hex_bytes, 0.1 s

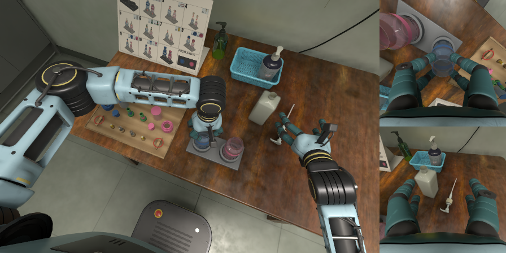R 336 510 239, 17 45 88, 98 0 -19, 100, tips 19 -59 133, 19 57 134, -19 57 134, -19 -57 134. L 52 575 242, 1 100 2, -99 1 -15, 24, tips 18 20 130, 19 -20 130, -19 -20 131, -19 20 131. Base. Camera 711, 1 91 41, 100 -1 0

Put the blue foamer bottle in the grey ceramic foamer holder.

78E7448937AB83F8242AB80086F8208007488238007488238008B8823800800800800800800A7880381A7FF8007E67FF8007E8800800818801800800800
